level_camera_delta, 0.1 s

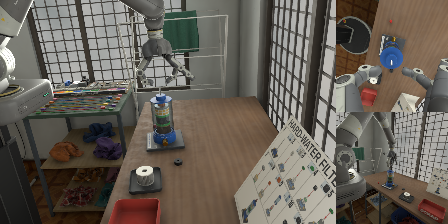R -58 333 1108, 0 100 0, 97 0 24, 48, tips 0 -37 158, 30 123 158, 0 35 161, -30 124 157. Base. Camera 1437, -3 38 92, 100 8 0

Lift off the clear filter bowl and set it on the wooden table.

R500503500500500500501t500500500i500502498m500500500r500500500 B500500500
